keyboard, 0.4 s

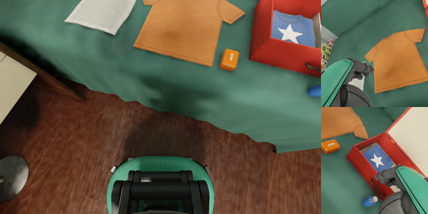R 461 177 99, 0 100 0, 0 0 100, 96, tips 15 -12 123, 21 106 124, 4 106 125, -13 107 122, -28 104 102. L 76 52 215, 0 100 0, 0 0 -100, 96, tips 15 12 123, 21 -106 124, 4 -106 125, -13 -107 122, -28 -104 102. Base. Head 0 43. Camera 418, 0 95 31, 100 0 0

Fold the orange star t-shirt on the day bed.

B 68 26 -5.0
